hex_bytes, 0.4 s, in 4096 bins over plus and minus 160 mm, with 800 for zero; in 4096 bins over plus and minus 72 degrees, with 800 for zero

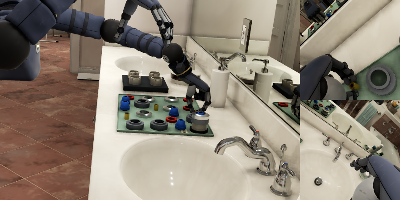R -7 162 1023, 0 100 0, 100 0 -1, 96, tips 15 -12 123, 21 106 124, 4 106 125, -13 107 122, -28 104 102. L 204 469 1457, 0 100 0, -100 0 -5, 14, tips 15 -32 124, 24 -62 126, 6 -61 125, -10 -40 66, -21 -39 59. Base. Camera 497, 2 29 96, 100 -8 0

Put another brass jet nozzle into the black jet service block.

800800800800800800000800800800800800800800800800800800800800800800800800800800800800FFF8027D080180184C802800846801800800800800800800800800800
